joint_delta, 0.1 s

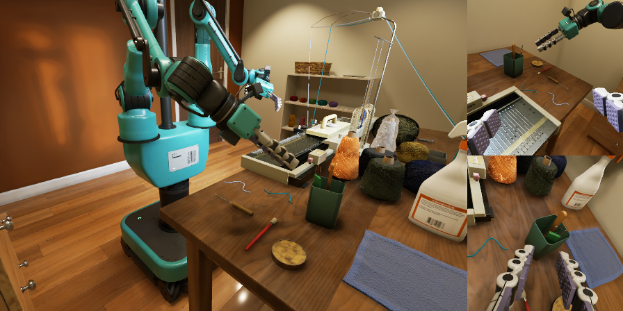R joints 16 37 122 49 72 90, 729 -193 909, 51 60 -62, 84 -50 20, 33. L joints 26 1 143 71 79 115, 451 119 971, 57 -75 -33, -66 -66 35, 116. Torso joints 15. Camera 948 -625 1095, -60 71 -36, 75 66 4

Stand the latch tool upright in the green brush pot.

R500432565464449315503
